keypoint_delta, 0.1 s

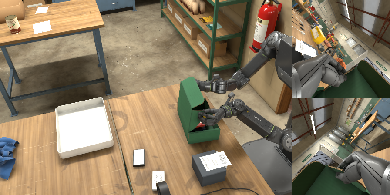R 136 934 1180, -77 -16 -62, -63 -1 78, 2, tips 13 33 104, 18 46 106, 3 48 106, -11 47 103, -23 49 92. L 191 935 975, -98 -16 13, 13 0 99, 1, tips 13 -32 103, 19 -45 106, 4 -47 105, -10 -46 102, -23 -48 91. Base. Camera 1915, -4 64 76, 100 6 0

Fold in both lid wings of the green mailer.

R500503488498496504504496497t499501499i499494498m500497499r500496499l500499500 L495502509502495499502496508t503475488i497519491m500512494r500504499l500500500 B500500500
